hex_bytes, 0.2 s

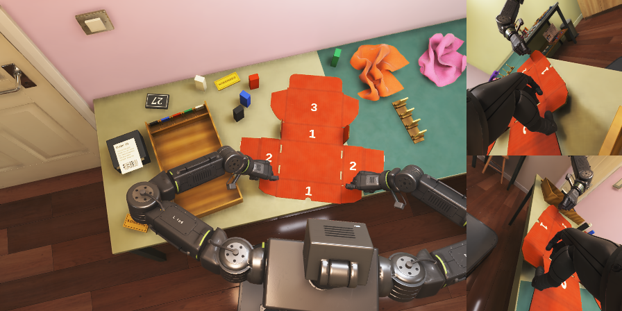R 360 1406 329, -10 99 1, -98 -10 16, 23, tips 13 15 91, 13 64 91, 5 37 62, -8 34 56, -18 33 50. L 43 1405 369, 11 99 -2, -99 11 9, 23, tips 13 -15 90, 13 -64 91, 5 -37 62, -8 -34 55, -18 -33 50. Base. Camera 1448, -4 95 31, 100 5 0

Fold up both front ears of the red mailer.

7E47A59A26C37F97FEB938008008008008008008008008008008008008008008008018439A493C7E87E9B76800800800800800800800800800800800800800800800800800800
